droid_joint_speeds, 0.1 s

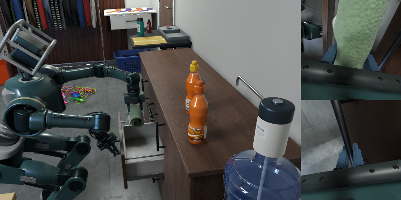R joints 80 1 -126 99 -138 69 31, 397 21 408, 48 -1 -88, 88 0 48, 12. L joints 91 15 -87 73 90 -94 -32, 530 48 647, 0 0 -100, 100 0 0, 56. Torso joints 53. Base. Camera 449 -1266 1374, 12 89 -44, 99 -15 -4

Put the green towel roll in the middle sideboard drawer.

[0.00, 0.00, 0.00, 0.00, 0.00, 0.00, 0.00, 0.92, 0.00, 0.00, 0.00, 0.00, 0.00, 0.00, 0.00, 0.54, 0.000, 0.000, 0.000, 0.00]
